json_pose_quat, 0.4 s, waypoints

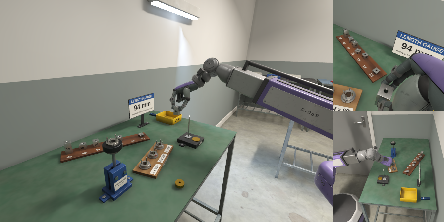R 672 -192 173, 12 41 -91, 96 -28 0, 19, tips 15 31 121, 24 65 123, 7 65 122, -8 29 64, -17 31 57. Base. Camera 547 505 400, 23 -91 -33, -97 -25 1
{"arm": {"position": [0.672, -0.192, 0.173], "rotation": [0.129, -0.780, -0.587, -0.175], "gripper": 0.019, "thumb": [0.015, 0.031, 0.121], "index": [0.024, 0.065, 0.123], "middle": [0.007, 0.065, 0.122], "ring": [-0.008, 0.029, 0.064], "little": [-0.017, 0.031, 0.057]}, "base": [0.000, 0.000, 0.000]}

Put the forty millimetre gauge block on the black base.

{"arm": {"position": [0.617, -0.209, 0.183], "rotation": [0.125, -0.804, -0.553, -0.178], "gripper": 0.004, "thumb": [0.017, 0.050, 0.114], "index": [0.022, 0.055, 0.120], "middle": [0.005, 0.055, 0.119], "ring": [-0.008, 0.029, 0.063], "little": [-0.016, 0.031, 0.058]}}
